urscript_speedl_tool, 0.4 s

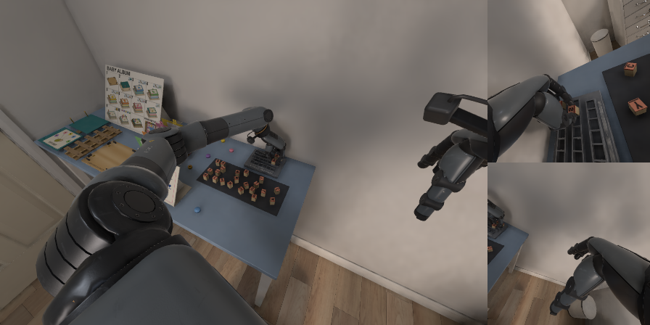R 294 238 181, 0 100 0, 65 0 76, 96, tips 17 -13 122, 29 106 123, 6 107 125, -18 107 121. L 133 579 586, 1 100 -2, -99 1 11, 2, tips 16 -34 123, 25 -60 124, 6 -45 63, -14 -42 56. Camera 621, 0 72 70, 100 0 0

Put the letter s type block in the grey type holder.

speedl(in_tool([0.000, 0.000, 0.000, 0.00, 0.00, 0.00]), a=5) # right
rq_move(0) # right
set_thumb([0.000, 0.000, 0.000]) # right
set_index([0.000, 0.000, 0.000]) # right
set_middle([0.000, 0.000, 0.000]) # right
set_ring([0.000, 0.000, 0.000]) # right
speedl(in_tool([0.000, 0.000, 0.000, 0.00, 0.00, 0.00]), a=5) # left
rq_move(238) # left
set_thumb([-0.007, 0.034, 0.008]) # left
set_index([0.003, -0.032, 0.010]) # left
set_middle([0.000, 0.000, 0.000]) # left
set_ring([0.000, 0.000, 0.000]) # left
